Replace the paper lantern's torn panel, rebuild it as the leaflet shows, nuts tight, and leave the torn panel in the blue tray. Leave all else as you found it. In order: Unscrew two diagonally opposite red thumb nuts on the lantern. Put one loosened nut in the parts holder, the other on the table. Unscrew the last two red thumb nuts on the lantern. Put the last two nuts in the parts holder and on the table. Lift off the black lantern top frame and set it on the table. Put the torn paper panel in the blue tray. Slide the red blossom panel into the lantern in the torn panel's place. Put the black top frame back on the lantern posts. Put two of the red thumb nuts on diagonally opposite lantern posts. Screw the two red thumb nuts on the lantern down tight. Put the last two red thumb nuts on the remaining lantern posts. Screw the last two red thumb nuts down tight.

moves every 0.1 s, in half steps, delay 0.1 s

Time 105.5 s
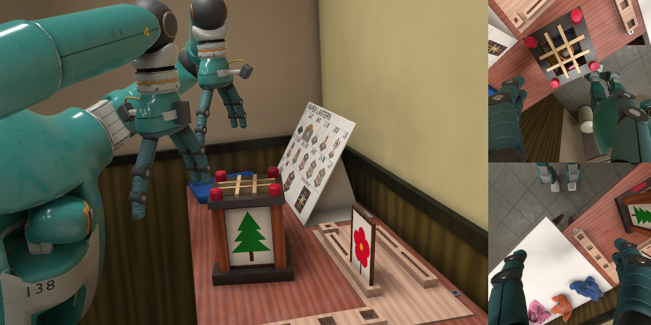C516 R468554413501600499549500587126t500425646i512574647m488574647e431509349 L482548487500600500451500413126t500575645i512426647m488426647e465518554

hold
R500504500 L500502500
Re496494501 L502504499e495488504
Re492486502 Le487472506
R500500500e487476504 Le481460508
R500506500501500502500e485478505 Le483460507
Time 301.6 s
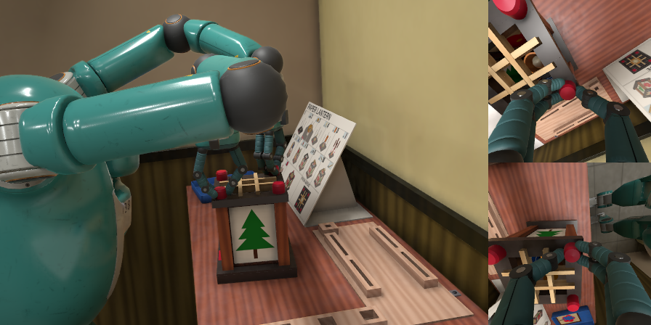C516 R482575473500600500400500496013t500486644i512516646m488517646e500521401 L509576504500600500550500587013t500515645i512485646m488484646e457498554

hold
R500500500500490500500t500519491i500485494m500484494 L500500500500492500500t500479490i500517493m500516493
R500500500500482500500t500507497i500495498m500494498 L500500500500482500500t500493497i500506498m500506498
R500500500502484499500t500499500i500501500m500501500 L500500500502484499500t500501500i500499500m500499500
R502498499502490499500t500498500i500502500m500502500 L500498500502490499500t500502500i500498500m500498500
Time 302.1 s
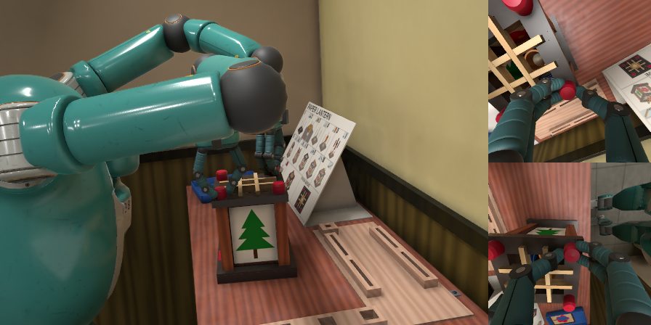C516 R482575473500600500401500486016t500484645i512517646m488517646e500521401 L509576504500600500542500591016t500517645i512484646m488483646e457498554

R502490499500498500500t500497500i500503500m500503500 L501490502502498499500t500503500i500497500m500497500
R500480500499504498500t500497500i500503500m500504500 L501478502500504500500t500503500i500496500m500496500
R499458498499508498500t500492500i500506500m500507500 L500458500499510498500t500508500i500492500m500493500
R499442496500512500500i500506500m500506500e493458498 L498442501500512500500i500492499m500494499
R495442491500514500500i500504500m500503500 L492440507500512500500t500505500i500495500m500496500
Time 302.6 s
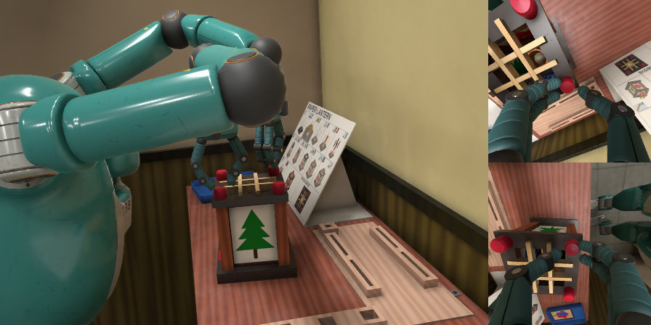C516 R482567473501600500400501490031t500477645i512524646m488525646e499516400 L509567505500600500546500589031t500524645i512477646m488476647e456494554

R490448482500512500500i500501500 L484448515500510500500m500499500
R482458468 L472458525500508500500
R474472455498502501500 L462470532
R473480452498502501500 L460478535
R477484457 L464484534e465482531
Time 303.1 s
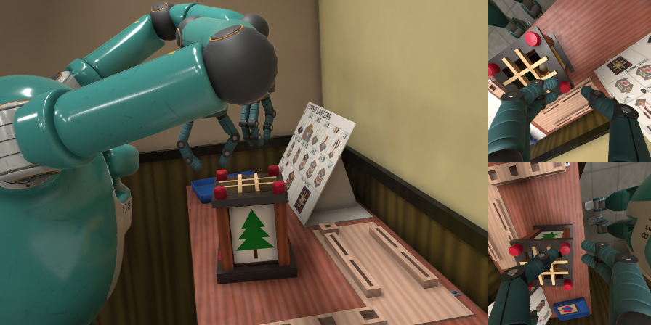C516 R477557464501600500400501496034t500475645i512525646m488526646e496510393 L501557511501600500551499586034t500526645i512474646m488475647e448489562

R483490470 L474490524
R489494483 L486494515
R496498493 L493498506
hold
hold
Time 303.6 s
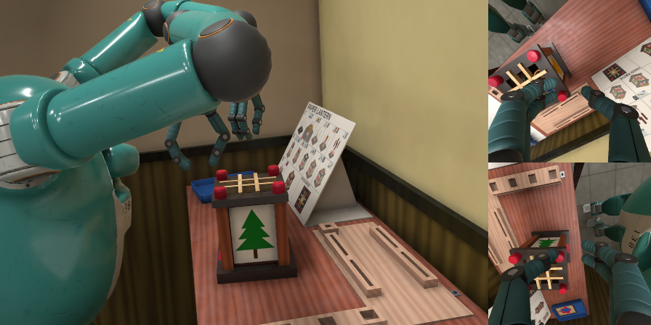C516 R474556459501600500400501496034t500475645i512525646m488526646e495509389 L497556515500600500551500586034t500526645i512474646m488475647e444487566

R500500500
hold
hold
hold
hold
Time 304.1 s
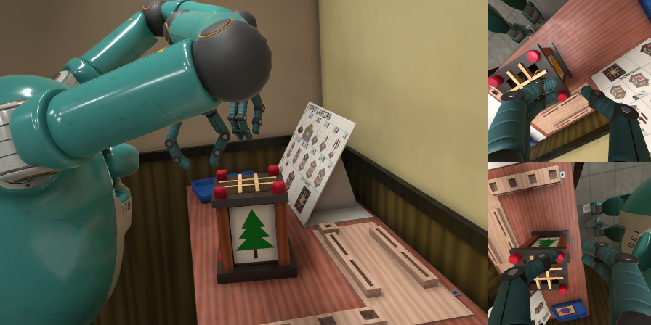C516 R474556459500600500400500496034t500475645i512525646m488526646e495509389 L497556515500600500551500586034t500526645i512474646m488475647e444487566

hold
hold
hold
hold
hold
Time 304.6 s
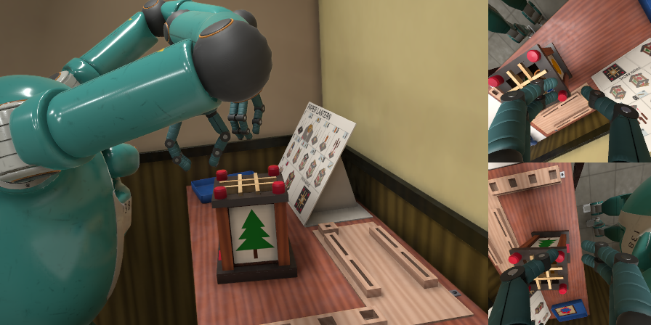C516 R474556459500600500400500496034t500475645i512525646m488526646e495509389 L497556515500600500551500586034t500526645i512474646m488475647e444487566

done
